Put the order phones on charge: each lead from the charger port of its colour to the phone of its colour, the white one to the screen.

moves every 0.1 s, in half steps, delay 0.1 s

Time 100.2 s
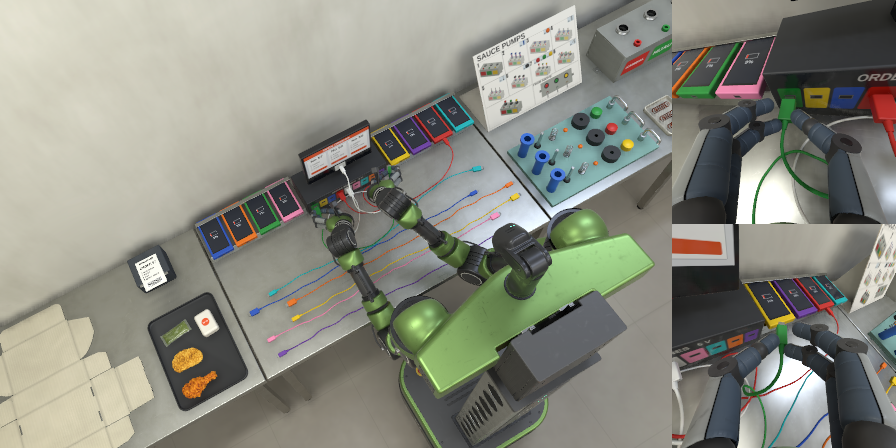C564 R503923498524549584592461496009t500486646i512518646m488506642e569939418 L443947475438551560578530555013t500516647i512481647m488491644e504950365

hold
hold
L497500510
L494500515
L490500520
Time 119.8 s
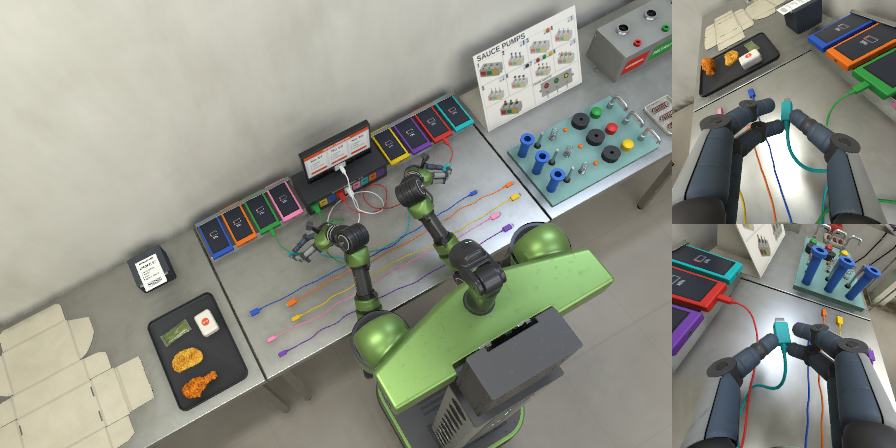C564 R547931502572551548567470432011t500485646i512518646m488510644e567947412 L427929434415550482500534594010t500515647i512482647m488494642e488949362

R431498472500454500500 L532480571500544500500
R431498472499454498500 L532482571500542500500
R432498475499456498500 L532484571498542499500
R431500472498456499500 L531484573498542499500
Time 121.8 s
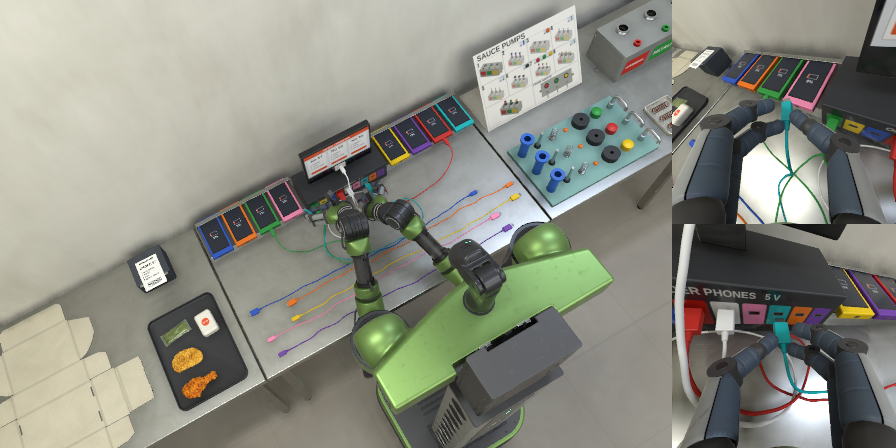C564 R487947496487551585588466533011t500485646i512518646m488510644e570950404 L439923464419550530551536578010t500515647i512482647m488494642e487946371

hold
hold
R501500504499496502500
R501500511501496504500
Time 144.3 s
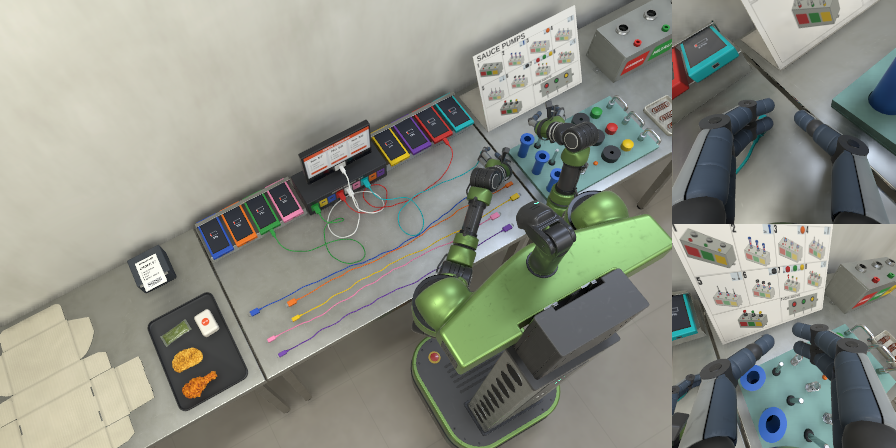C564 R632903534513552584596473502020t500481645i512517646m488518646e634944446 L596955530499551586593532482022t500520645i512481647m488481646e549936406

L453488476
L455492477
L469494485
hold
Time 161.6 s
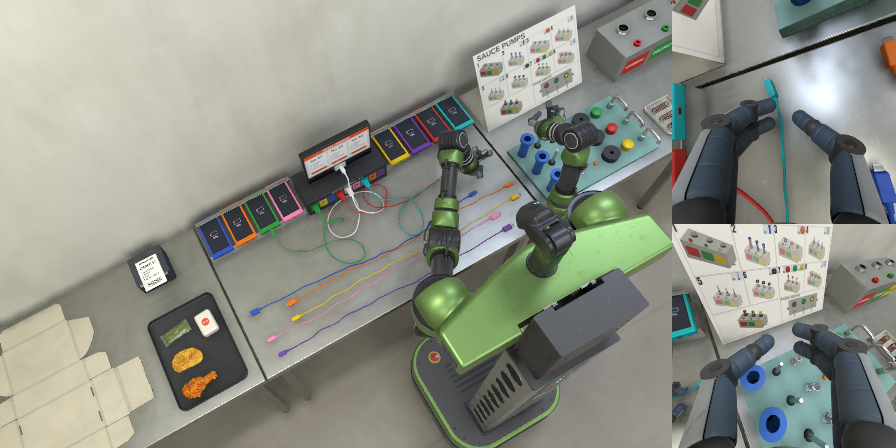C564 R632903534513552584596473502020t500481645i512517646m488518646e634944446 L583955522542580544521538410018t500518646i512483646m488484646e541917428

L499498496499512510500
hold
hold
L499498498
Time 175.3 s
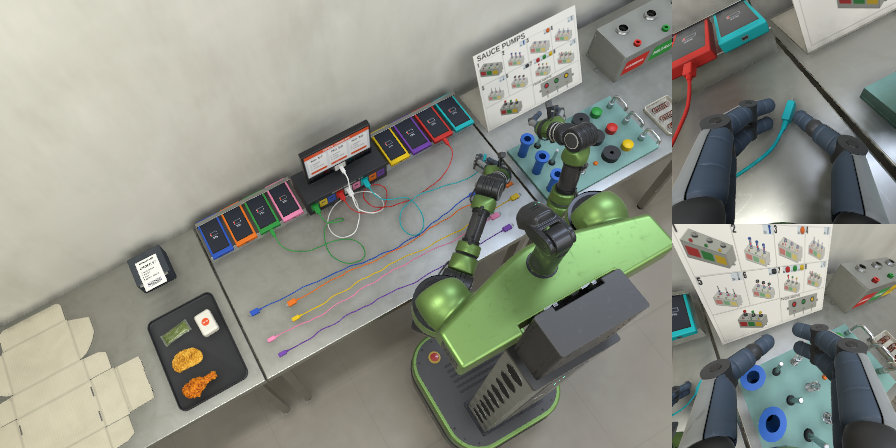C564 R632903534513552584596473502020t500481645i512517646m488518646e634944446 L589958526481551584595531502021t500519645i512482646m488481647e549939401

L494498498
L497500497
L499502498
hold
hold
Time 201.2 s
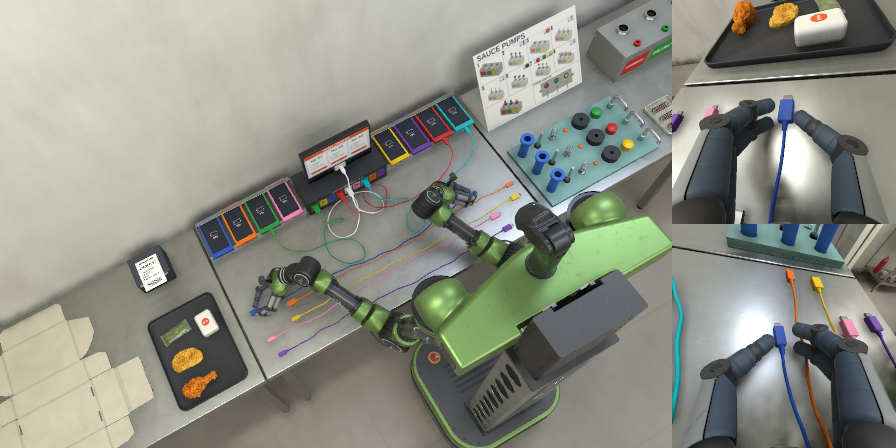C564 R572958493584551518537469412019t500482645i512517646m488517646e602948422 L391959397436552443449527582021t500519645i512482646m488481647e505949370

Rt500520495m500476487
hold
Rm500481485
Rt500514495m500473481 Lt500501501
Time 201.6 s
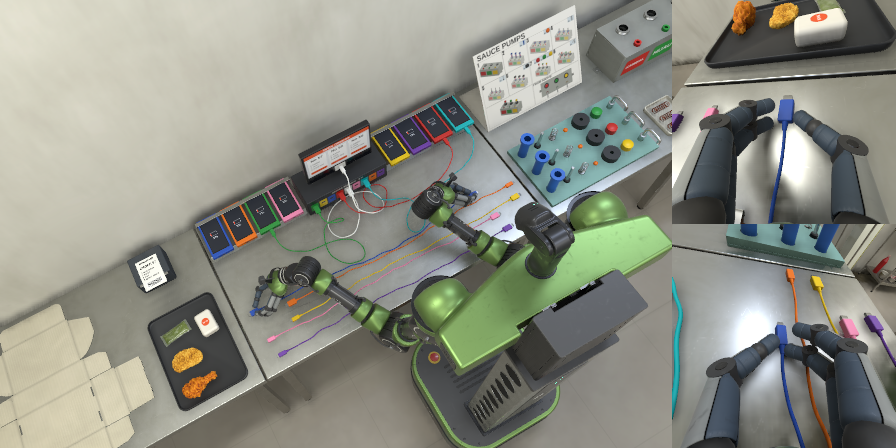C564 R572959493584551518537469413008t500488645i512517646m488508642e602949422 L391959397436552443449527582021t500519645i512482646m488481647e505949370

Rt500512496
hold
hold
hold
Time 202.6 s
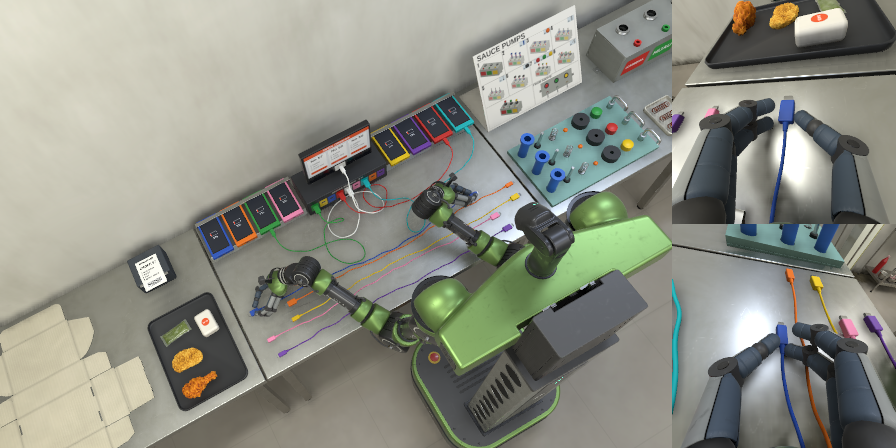C564 R572959493584551517537469413008t500487646i512517646m488507642e602949422 L391958396436552443450527582022t500520645i512482646m488481647e505949370

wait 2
Lm500520493
Lt500489500m500526487
Lt500480496
Lm500522484
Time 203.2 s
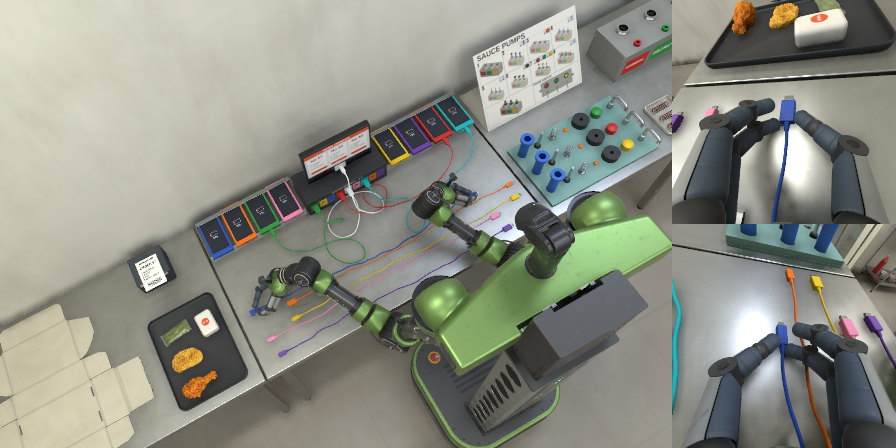C564 R572959493584551517537469413008t500487646i512517646m488507642e602948422 L391958396436552443449527582015t500520646i512482646m488493643e505949370

Lm500526482
Lt500486495m500529481
hold
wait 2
R499476502 L501474502500502500500
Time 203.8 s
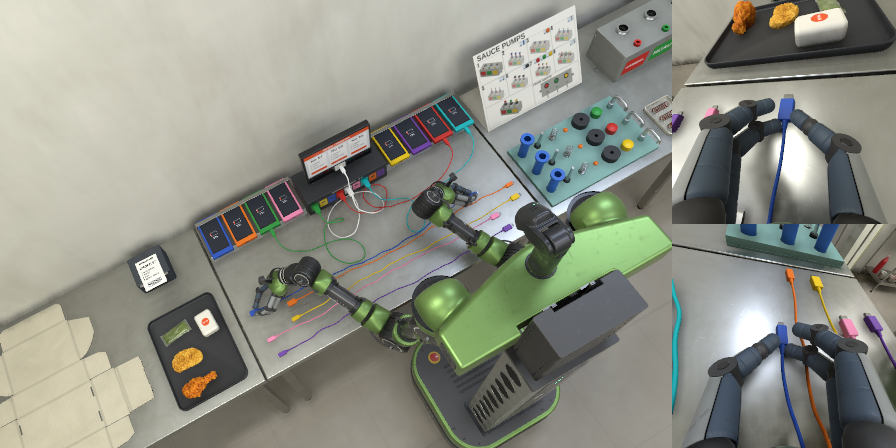C564 R572959493584551517537469413008t500487646i512517646m488507642e602948422 L391959396436552443450527582012t500516647i512482646m488491643e505949370

R492450506500496500500 L503448511500506500500
R472422519500490500500 L502418536500514500500
R450410531500482500500 L504408559498524499500
R430408543499472498500 L506412574498534499500
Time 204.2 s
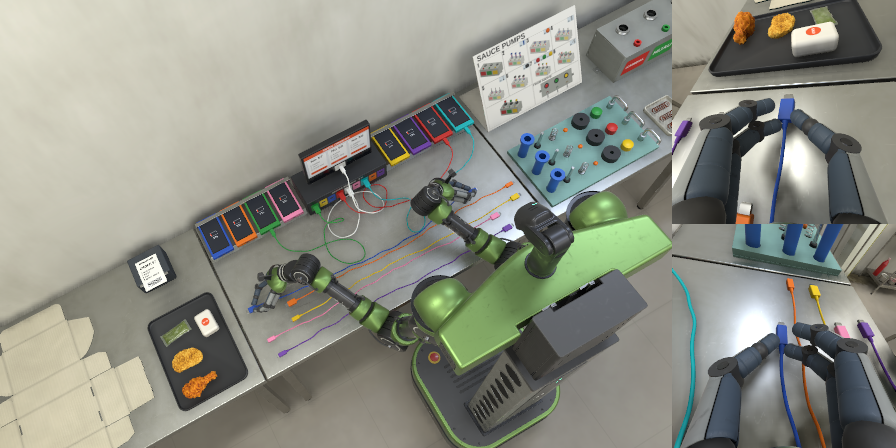C564 R570952494584551519539468414008t500486646i512517646m488506642e599947424 L391952399434552446452527584013t500516647i512482646m488491643e504949371

R419414546499462498500 L507424579498542499500
R415422545499458496500 L510436576500546500500
R416430539499454498500 L515440573500546500500
R419442529499454498500 L527448572500546500500
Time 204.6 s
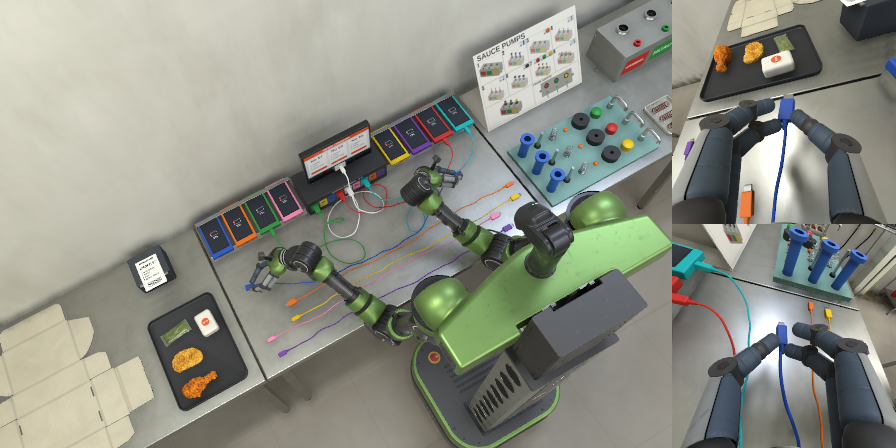C564 R557936502579550535555467423008t500486646i512517646m488506642e588942429 L391938413424552462473529592013t500516647i512482646m488491643e500947375

R420454517499454498500 L538456571499546502500
R424468504499454498500 L555466570499546502500
R427476494499454498500 L572476568500546500500
R429484488499454498500 L589486567500546500500
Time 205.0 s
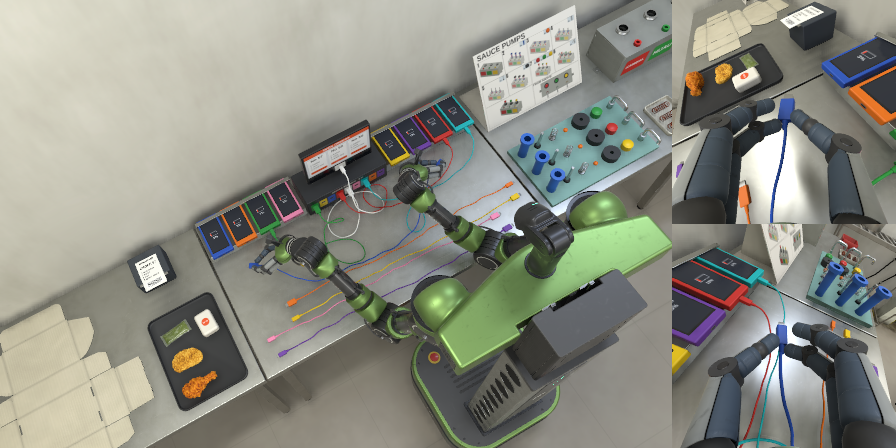C564 R542928507567549555573465442008t500486646i512517646m488506642e582938430 L397930426416551484500529596013t500516647i512482646m488491643e501946376

R432486485499454498500 L602494564498546499500
R432488485499454498500 L611500564498546499500
R432488485499454498500 L615502564500546500500
R432488485499454498500 L617504564500546500500
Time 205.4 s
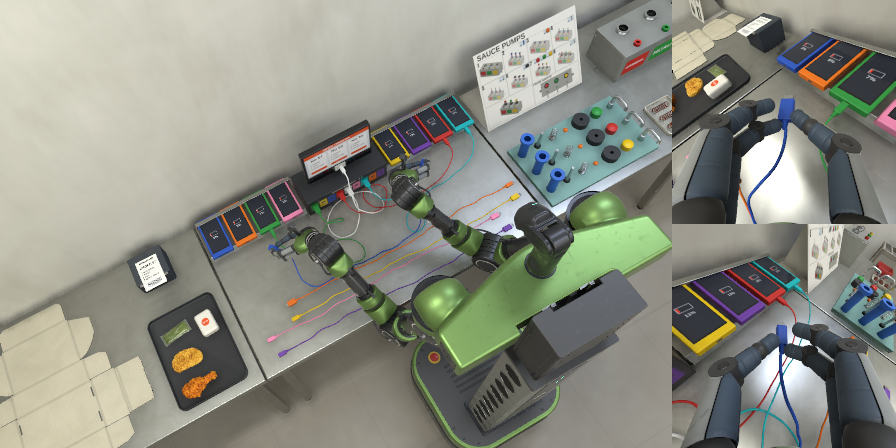C564 R528925505550548572586463465008t500486646i512517646m488506642e581938428 L414929438415551508526530592013t500516647i512482646m488491643e507949374

R433488485499456498500 L617504564500546500500
R444490486498464499500 L615504564498546499500
R459492491500472500500 L613506563498546499500
R477496493500484500500 L610512566498544499500
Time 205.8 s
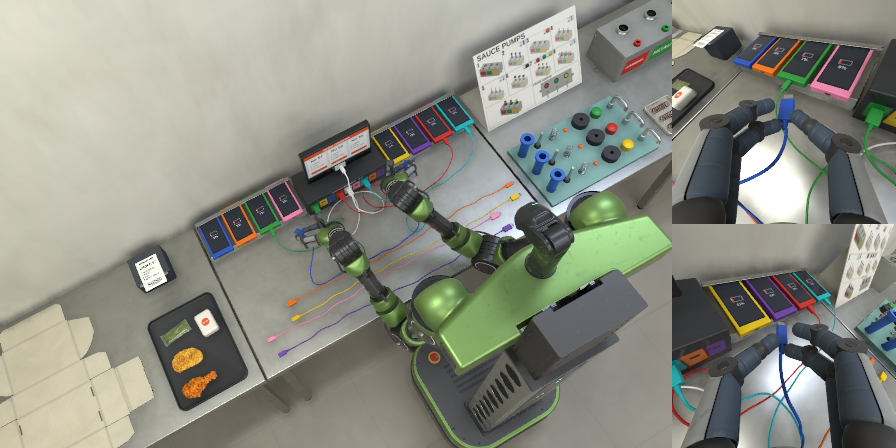C564 R516923503531548582591461489008t500486646i512517646m488506642e580938427 L434929450420551531551530581013t500516647i512482646m488491643e515951370

R490498497500492500500 L605520571500544500500
L596534579500542500500
L582548584500540500500
L556556580501536498500
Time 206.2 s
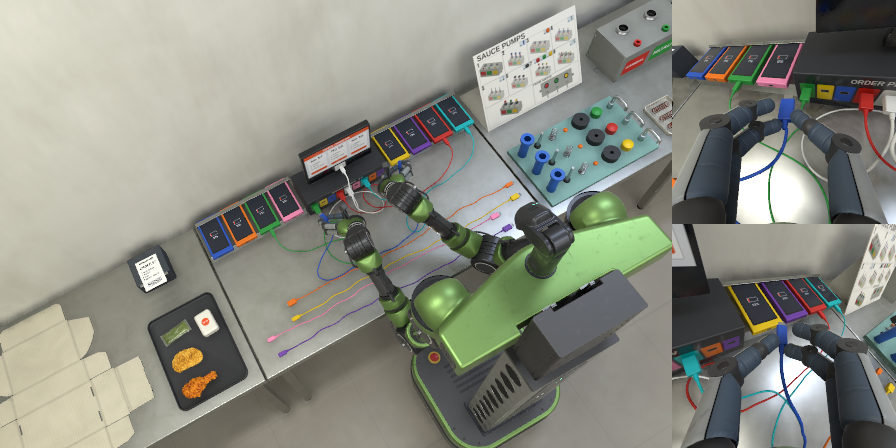C564 R512923503525548584592461495008t500486646i512517646m488506642e580938426 L453933464431551551570531564013t500516647i512482646m488491643e519952369

L527560572501532498500
L503556557500526500500
L489546540500520500500
L488528521
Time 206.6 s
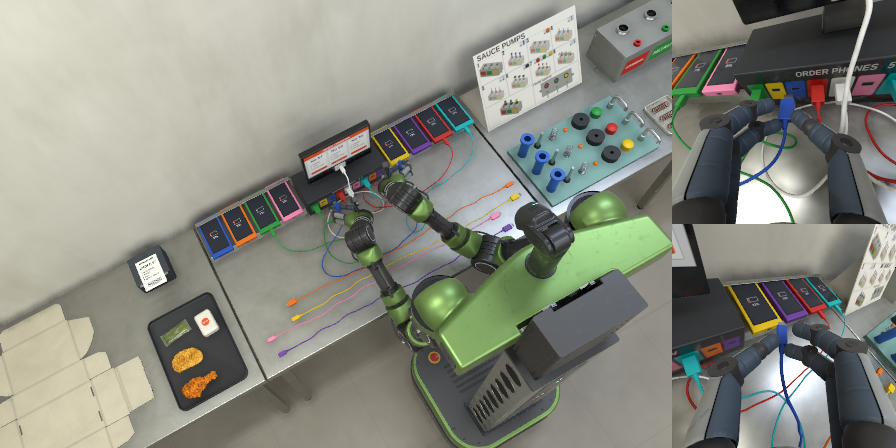C564 R512923503525548584592461495008t500486646i512517646m488506642e580938426 L460944477443552563582531549013t500516647i512482646m488491643e519952371

hold
L499500502
hold
hold
L498500506502502501500
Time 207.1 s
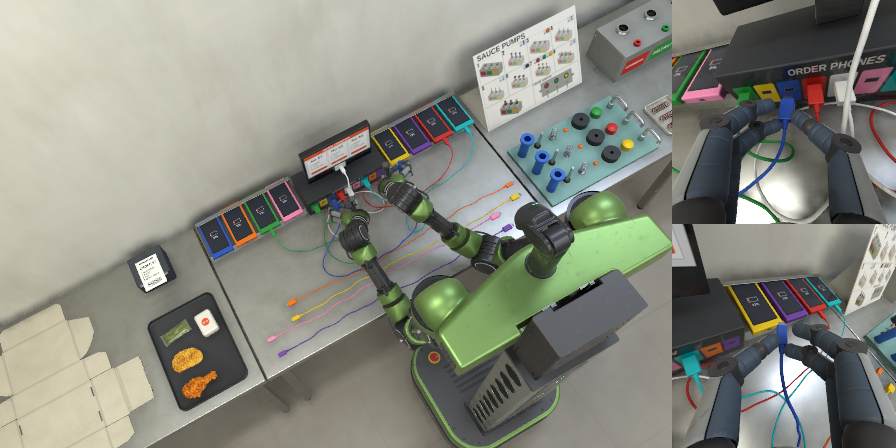C564 R512923503525548584592461495008t500486646i512517646m488506642e580938426 L458947480446552566584531545013t500516647i512482646m488491643e518951372

L495500511502504499500
L492500512
L495500511
L496500505
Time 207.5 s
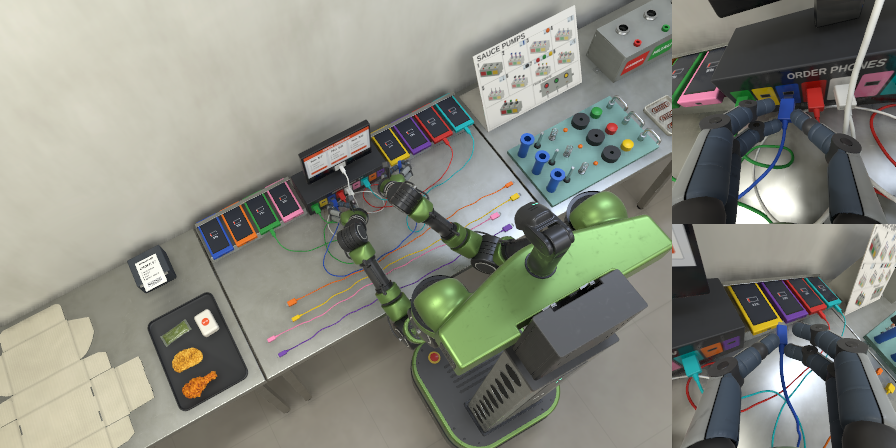C564 R512923503525548584592461495008t500486646i512517646m488506642e580938426 L457947482447552568585530544013t500516647i512482646m488491643e517951373

L499498504
L501498504
L502498507
L500498506
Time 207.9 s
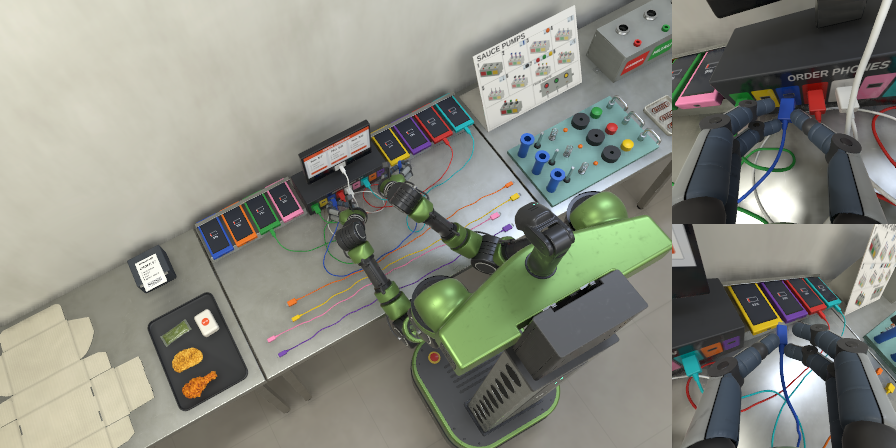C564 R512923502525548584592461495008t500486646i512517646m488506642e580938426 L457948483448552568585530543013t500516647i512482646m488491643e516951374

L498498508
hold
hold
hold
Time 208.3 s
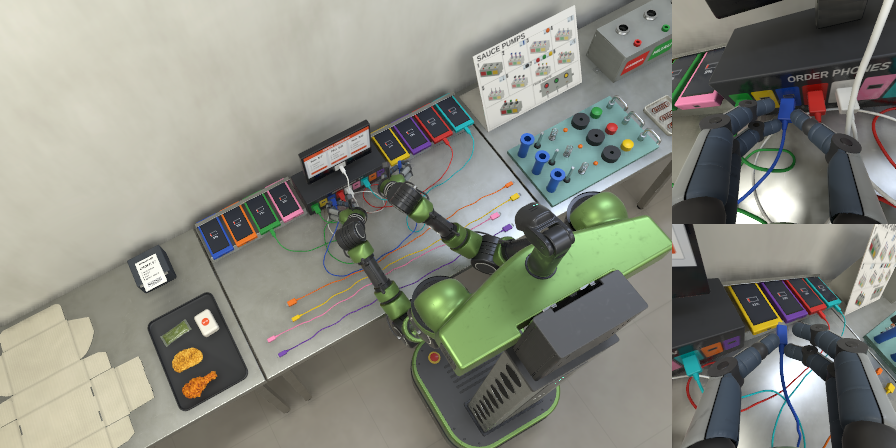C564 R512923502525548584592461495008t500486646i512517646m488506642e580938426 L457948483447552567585530543013t500516647i512482646m488491643e516950374

L499500512502502501500
L496500520
L497500524502504501500
L499502527501506502500
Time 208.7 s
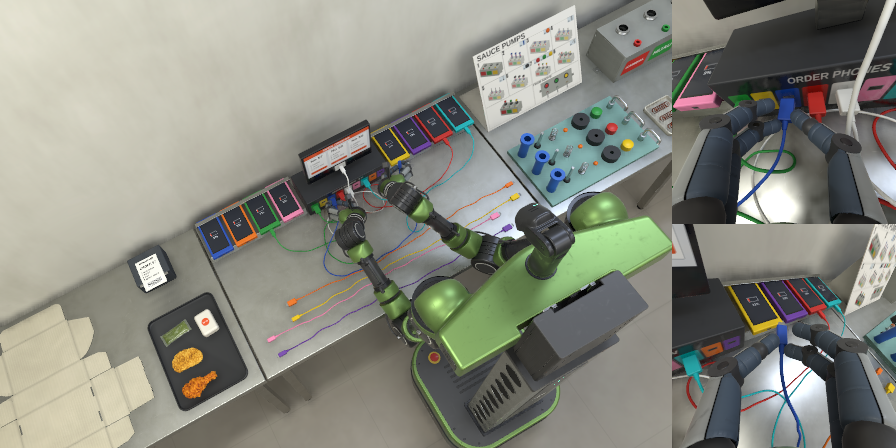C564 R512923502525548584592461495008t500486646i512517646m488506642e580938426 L456948483448552568585530543013t500516647i512482646m488491643e516950374

L499502525
hold
hold
L499500510t500502499i500502500m500506499
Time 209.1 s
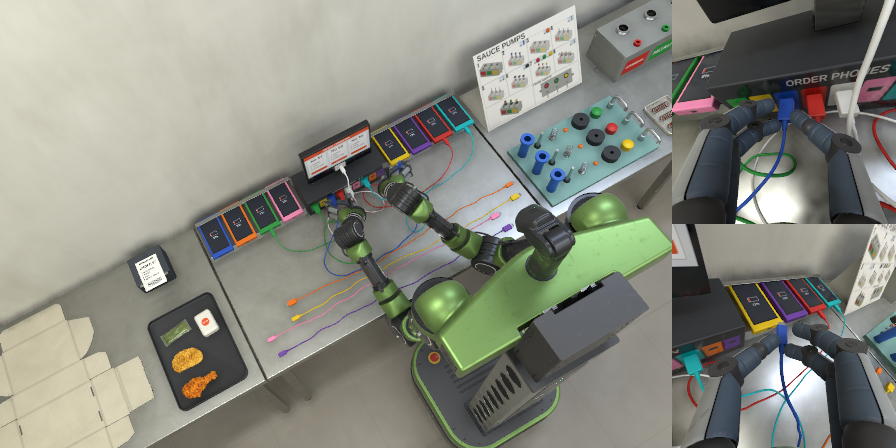C564 R512922502525548584592461495008t500486646i512517646m488506642e580938426 L456948484449552569586530541012t500515646i512482646m488490643e515950375

L500500500m500492505
L502500499t500503498m500490505
L502496499t500502499m500489506
L507480491m500490504
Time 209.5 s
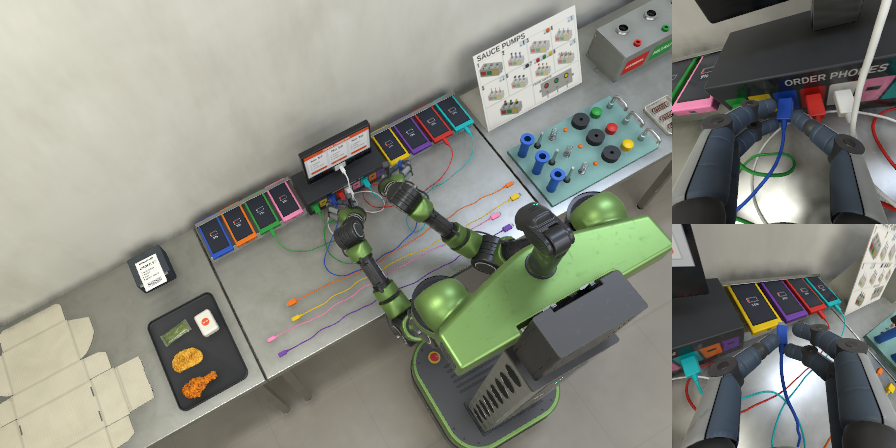C564 R512923503525548584592461495008t500486646i512517646m488506642e580938427 L457948484449551569586530541014t500515644i512483646m488485647e515950375

L510460478500498500500m500499500
L503444451500490500500t500502501m500503498
L491438429500480500500t500500501
L477436412501470498500m500503499
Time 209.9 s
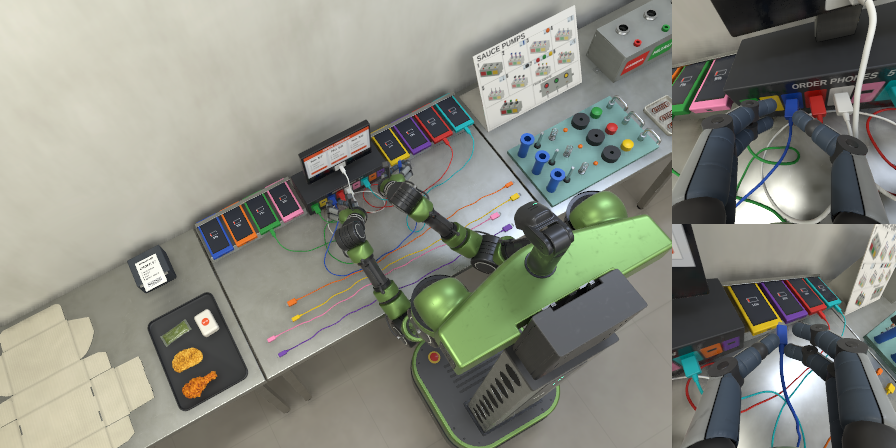C564 R512923503525548584592461495008t500486646i512517646m488506642e580938427 L457941479447551568585530544019t500518645i512484646m488482647e515950374

R502498494 L466434405502466499500t500499500
R497502472500496500500 L461436404500462500500
R493508444500492500500 L454438406500460500500
R486514411500486500500 L448438411500458500500
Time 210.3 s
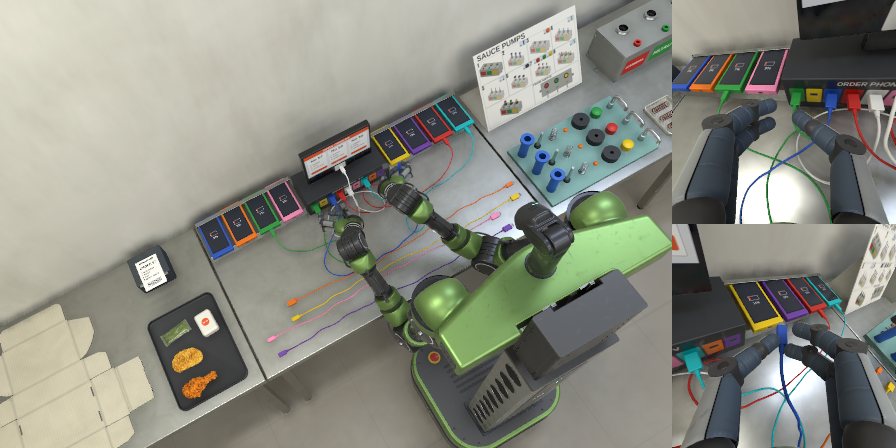C564 R512923500524548584592461497008t500486646i512517646m488506642e580938426 L450930462435551556574529560017t500518645i512484646m488484647e517951370

R479516390500482500500 L443438413500458500500
R463518381500480500500 L439438414500456500500
R447520385500478500500 L439438414500456500500
R426518400500474500500 L438438416502456501500
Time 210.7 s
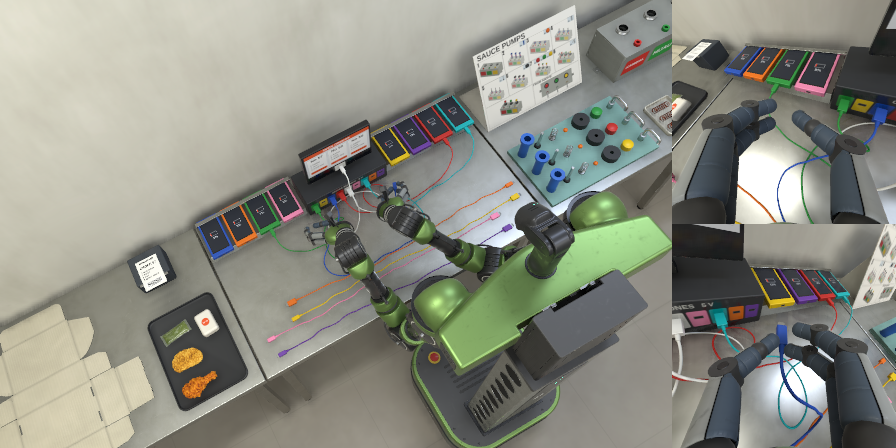C564 R506926481514548586592461507008t500486646i512517646m488506642e583942418 L439920446423552537557529577017t500517645i512484646m488484647e513951371

R409518418500472500500 L438438416500456500500
R392518440499470502500 L440438419500458500500
R383520459498472501500 L441440421500458500500
R380524485498474501500 L453448433500464500500
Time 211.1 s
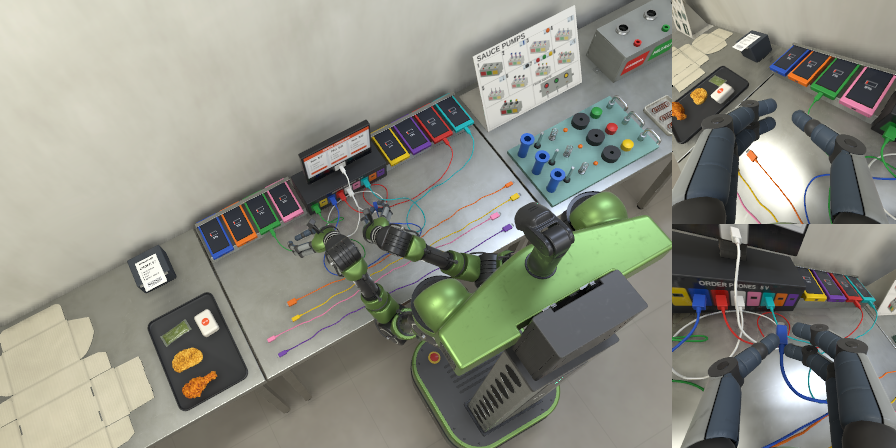C564 R489930468500548588589461522008t500486646i512517646m488506642e579940413 L428909431416552517535528589017t500517645i512484646m488484647e505948376

R379530509500476500500 L465460448500474500500
R383534531500478500500 L481476470500484500500
R390534544499480502500
R409530543499484502500
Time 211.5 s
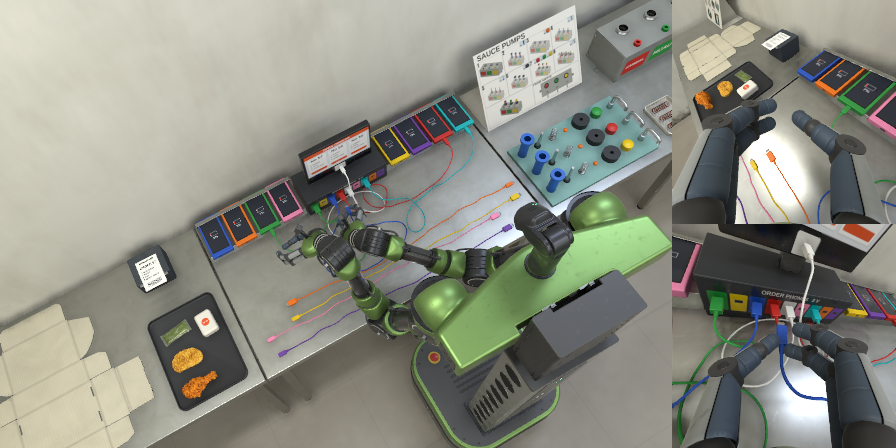C564 R467935469488548587585460534008t500486646i512517646m488506642e570933414 L421903423415552504521527594017t500517645i512484646m488484647e498945379

R432524535499486502500
R462512523
hold
hold
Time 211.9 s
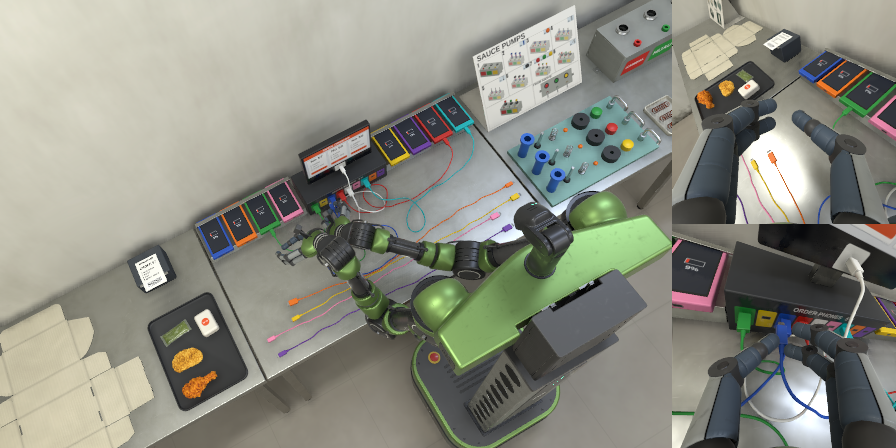C564 R455940475482548586583460540008t500486646i512517646m488506642e562927418 L421903423415552503521528594017t500517645i512484646m488484647e498944379

R502498501
hold
hold
B500505500
B499513500
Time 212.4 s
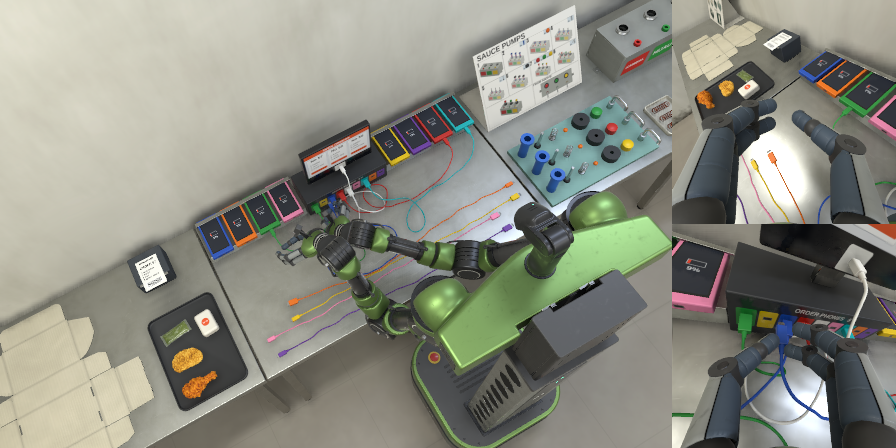C564 R455940475482549585583461540008t500486646i512517646m488506642e562927418 L421903423415552503521528594017t500517645i512484646m488484647e498944379

B499522500
R497498495 B499531500
B498539500
B497546500
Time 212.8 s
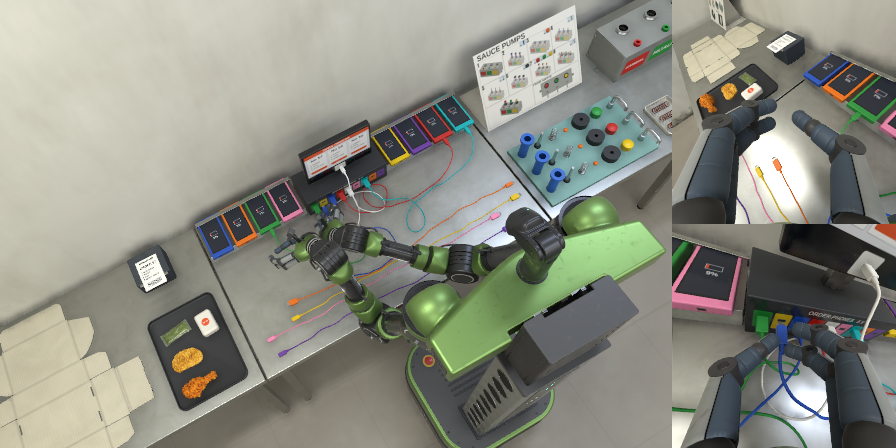C564 R448939471481549585583461540008t500486646i512517646m488506642e555927414 L414903419415552503520528594017t500517645i512484646m488484647e490945375

B497551500
B498556500
L501498498 B498559500
B497562500
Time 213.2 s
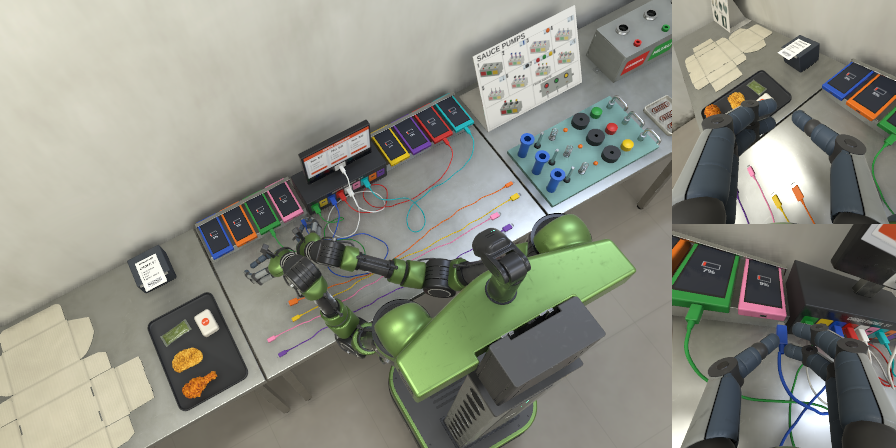C564 R429939460481548585583461540008t500486646i512517646m488506642e536927403 L395903407415552503520528594017t500517645i512484646m488484647e471945364

B497562500
B497562500
B497560500
B497556500
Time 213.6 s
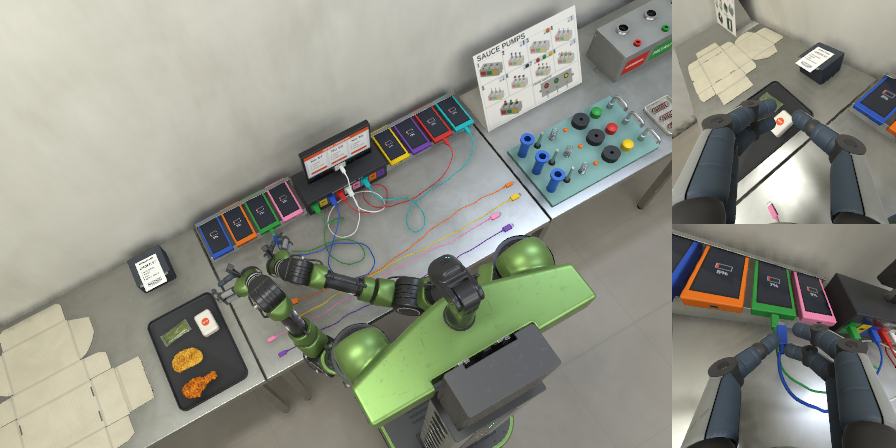C564 R405939446482548586583461540008t500486646i512517646m488506642e512927389 L371903393415552503521528594017t500517645i512484646m488484647e448944350

B498551500
B498546500
B498539500
B498531500
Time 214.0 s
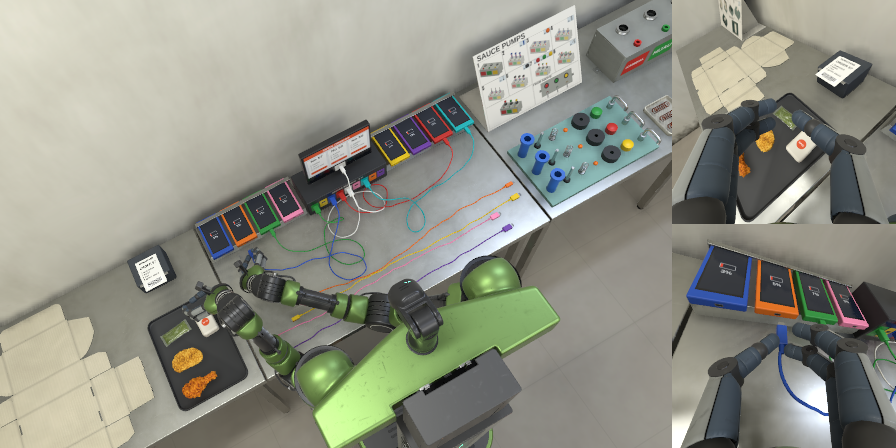C564 R385940434482548586583461540008t500486646i512517646m488506642e493927378 L351903382415552503521528594017t500517645i512484646m488484647e428944339

B499523500
B499514500
hold
hold
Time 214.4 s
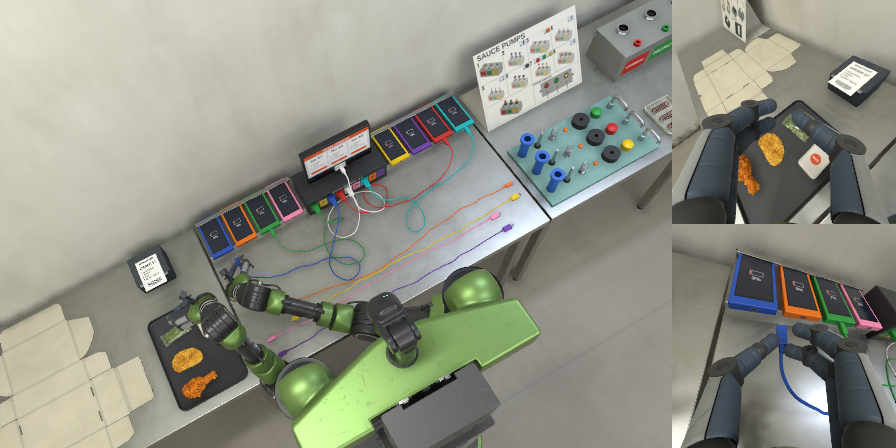C564 R376940429482548586583461540008t500486646i512517646m488506642e484927372 L342903376415552503521527594017t500517645i512484646m488484647e419944333

B500500500
R491498493
R469502483
R454510487
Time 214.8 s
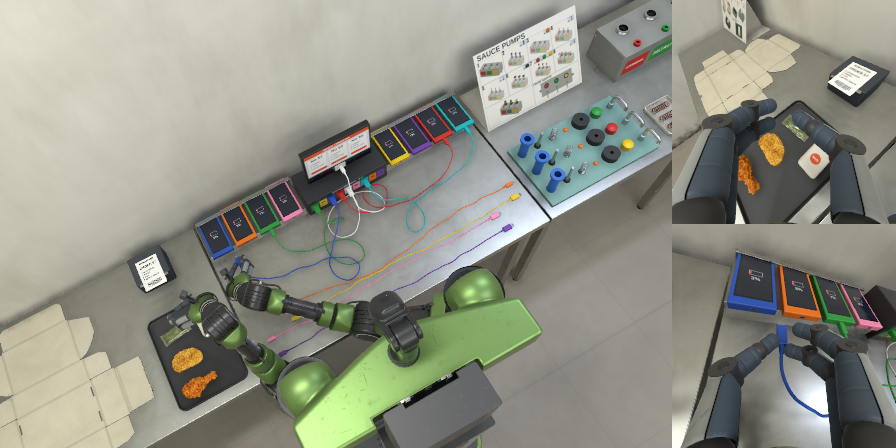C564 R376939429482549585583461540008t500486646i512517646m488506642e483926372 L343903377415552503521528594017t500517645i512484646m488484647e419944333

R451526503
R461536520
R473538530
R485528525
